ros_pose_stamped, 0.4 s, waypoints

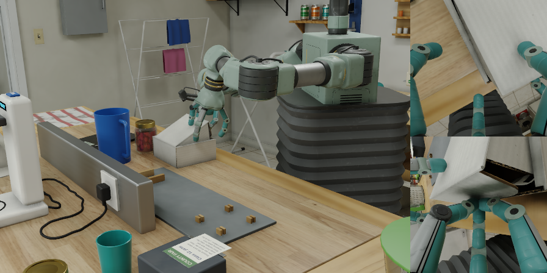R 475 -18 92, 19 80 -57, -33 -50 -80, 0, tips 0 -7 146, 6 4 146, -6 4 147. L 481 94 109, 23 -18 -96, 56 -78 28, 106, tips 0 63 146, 52 -30 146, -52 -30 147. Base. Camera 556 1543 508, -5 -96 -28, -100 6 -3
right_pose: {position: {x: 0.4751, y: -0.0175, z: 0.0918}, orientation: {x: -0.866, y: 0.192, z: -0.005, w: 0.461}}
right_gripper: {position: 0.0000}
right_thumb: {thumb_x: 0.0000, thumb_y: -0.0065, thumb_z: 0.1465}
right_index: {index_x: 0.0062, index_y: 0.0037, index_z: 0.1465}
right_middle: {middle_x: -0.0060, middle_y: 0.0041, middle_z: 0.1470}
left_pose: {position: {x: 0.4813, y: 0.0940, z: 0.1093}, orientation: {x: 0.940, y: 0.310, z: 0.081, w: 0.120}}
left_gripper: {position: 0.1056}
left_thumb: {thumb_x: 0.0000, thumb_y: 0.0628, thumb_z: 0.1459}
left_index: {index_x: 0.0516, index_y: -0.0301, index_z: 0.1464}
left_middle: {middle_x: -0.0519, middle_y: -0.0301, middle_z: 0.1467}
base: {forward: 0.0000, left: 0.0000, turn_left: 0.000}

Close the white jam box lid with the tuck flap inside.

right_pose: {position: {x: 0.4774, y: -0.0178, z: 0.0916}, orientation: {x: -0.866, y: 0.192, z: -0.004, w: 0.461}}
right_gripper: {position: 0.0010}
right_thumb: {thumb_x: 0.0000, thumb_y: 0.0057, thumb_z: 0.1408}
right_index: {index_x: -0.0092, index_y: -0.0055, index_z: 0.1370}
right_middle: {middle_x: 0.0092, middle_y: -0.0050, middle_z: 0.1372}
left_pose: {position: {x: 0.4804, y: 0.0935, z: 0.1040}, orientation: {x: 0.944, y: 0.303, z: 0.075, w: 0.109}}
left_gripper: {position: 0.1020}
left_thumb: {thumb_x: 0.0000, thumb_y: 0.0563, thumb_z: 0.1471}
left_index: {index_x: 0.0518, index_y: -0.0303, index_z: 0.1464}
left_middle: {middle_x: -0.0521, middle_y: -0.0303, middle_z: 0.1467}
base: {forward: -0.0001, left: 0.0000, turn_left: -0.001}
